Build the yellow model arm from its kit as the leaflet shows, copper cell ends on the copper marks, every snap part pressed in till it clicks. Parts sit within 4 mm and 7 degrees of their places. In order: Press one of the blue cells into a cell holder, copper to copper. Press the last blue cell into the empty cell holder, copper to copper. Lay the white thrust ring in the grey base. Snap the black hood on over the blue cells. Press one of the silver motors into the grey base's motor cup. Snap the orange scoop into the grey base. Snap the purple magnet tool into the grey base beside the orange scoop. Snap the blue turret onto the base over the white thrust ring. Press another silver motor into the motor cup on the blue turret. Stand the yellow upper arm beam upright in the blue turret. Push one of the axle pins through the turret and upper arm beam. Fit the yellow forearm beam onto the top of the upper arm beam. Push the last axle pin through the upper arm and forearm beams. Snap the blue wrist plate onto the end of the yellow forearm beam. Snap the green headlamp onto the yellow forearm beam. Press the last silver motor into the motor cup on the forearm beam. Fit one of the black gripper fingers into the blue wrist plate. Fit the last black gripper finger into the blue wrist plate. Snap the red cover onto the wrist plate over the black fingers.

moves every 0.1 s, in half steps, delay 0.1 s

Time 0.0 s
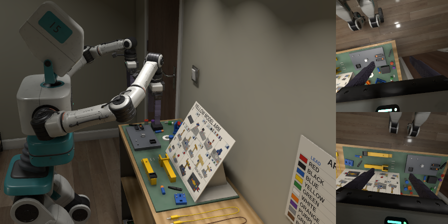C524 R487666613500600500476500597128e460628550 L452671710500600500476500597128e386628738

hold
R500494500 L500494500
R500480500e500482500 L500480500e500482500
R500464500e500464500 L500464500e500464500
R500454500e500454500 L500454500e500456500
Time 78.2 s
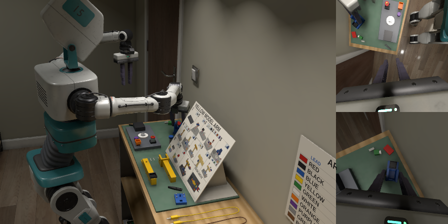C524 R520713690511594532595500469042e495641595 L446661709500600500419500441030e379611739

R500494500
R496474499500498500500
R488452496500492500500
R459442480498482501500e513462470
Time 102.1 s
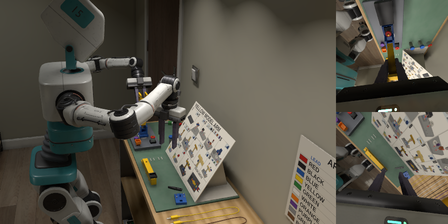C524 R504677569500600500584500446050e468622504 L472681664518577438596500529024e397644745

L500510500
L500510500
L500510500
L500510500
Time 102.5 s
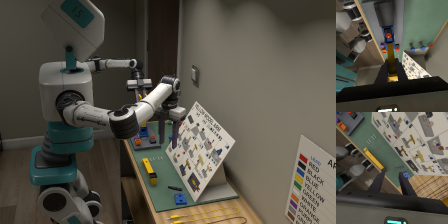C524 R504677569500600500584500446050e468622504 L472684664518577438596500529024e397645745

L500510500
L500510500
L500510500e498498501
L500510500e498498501
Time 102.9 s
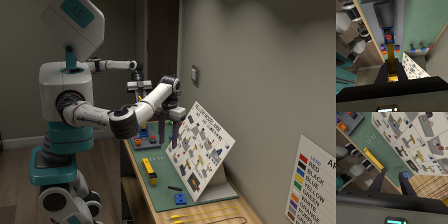C524 R504677569500600500584500446050e468622504 L472686664518577438596500529024e396646745

L500510500e498500501
L500510500
L500510500
L500512500
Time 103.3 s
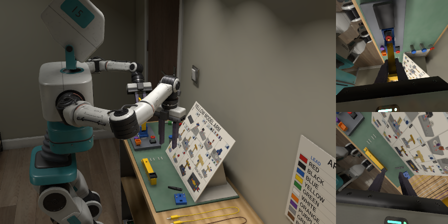C524 R504677569500600500584500446050e468622504 L472689664518577438596500529024e396646745

L500510500
L501510502
L500510500
L500510500
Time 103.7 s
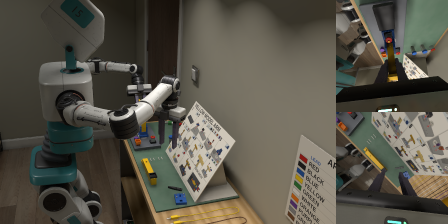C524 R504677569500600500584500446050e468622504 L472691664518577439596500529024e396647745

L500512500
L499514498
L499510498
L501510497
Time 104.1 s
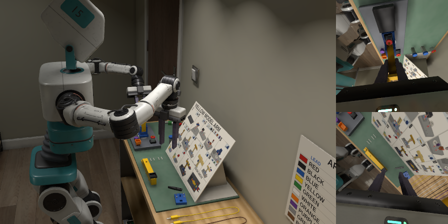C524 R504677569500600500584500446050e468622504 L472693664518577439596500529024e396648745

L501510497
L501508497
hold
hold
L501506497
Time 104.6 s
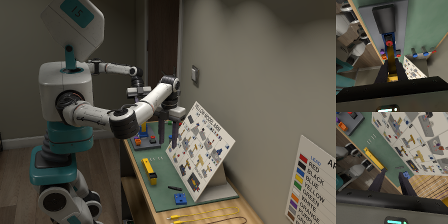C524 R504677569500600500584500446050e468622504 L472694664518577439596500529024e396648745

L501504497
hold
hold
L500500500
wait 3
L502500499500500500515
L502500499500500500508
hold
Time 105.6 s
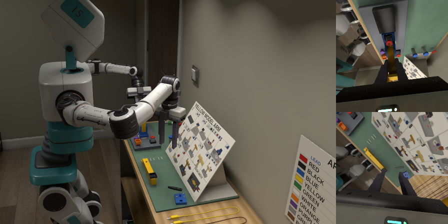C524 R504677569500600500584500446050e468622504 L472694664518577439596501529024e395648745

L500500500
L498502505
L494502519
L490502531
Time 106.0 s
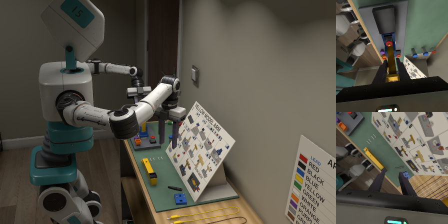C524 R504677569500600500584500446050e468622504 L471694666518577439596500529032e394648745

L486502539
L487502536
L495500521
L498500507500500500510
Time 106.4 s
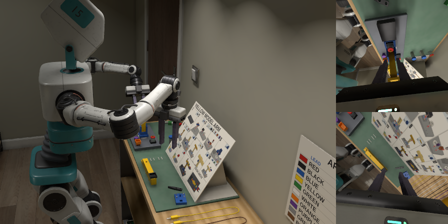C524 R504677569500600500584500446050e468622504 L469694673519577438596500529032e389647747

hold
hold
hold
hold
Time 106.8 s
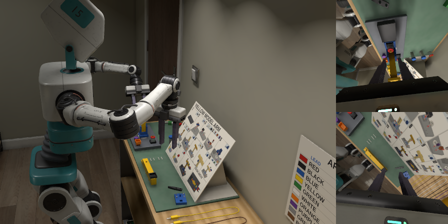C524 R504677569500600500584500446050e468622504 L469695673519577438596500529042e388647747

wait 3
B500500503
B500500515
B500500532
L499500503 B500500548
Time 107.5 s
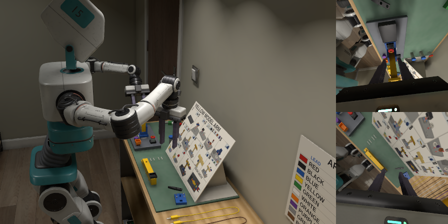C524 R505677573500600500586500448050e472622508 L467695676520577439595500532042e382647747

R499500504 B500500557
L499500503 B500500559
B500500553
B500500541
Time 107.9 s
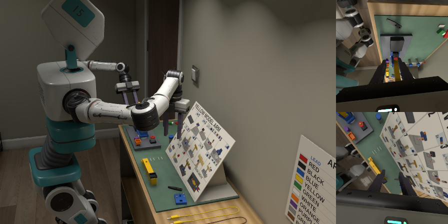C524 R509677595500600500593500464050e489622526 L454695690531577444588500548042e358647745

R501500497 L501500497 B500500524
hold
R501500496 L503500497
hold
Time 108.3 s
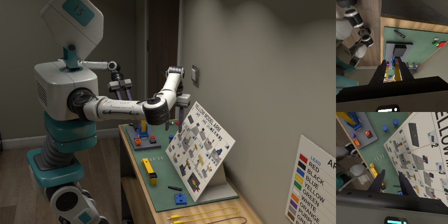C524 R510677603500600500595500470050e492622530 L449695694534577445585500553042e352647744

hold
hold
L523500498
L549500494497500499500
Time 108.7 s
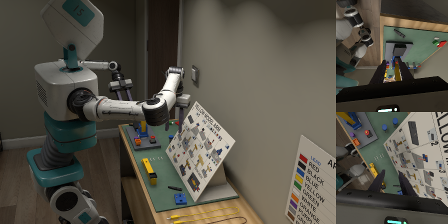C524 R510677602500600500595500470050e492622530 L450695694534577445585500553042e355647744

L573498485495500498500
L590496478494500496500
L595496467496500495500
L594496461496498495500
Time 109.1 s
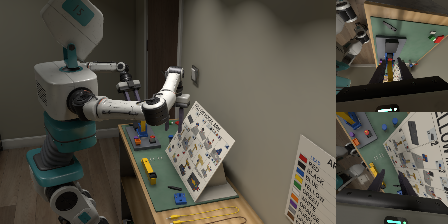C524 R510677602500600500595500470050e492622530 L467694690535574442585501552042e372652742

L592496455494498496500e586508479
L589496452494500496500e584506473
L587498447496500495500e580506468
L583498440496498495500e576508463
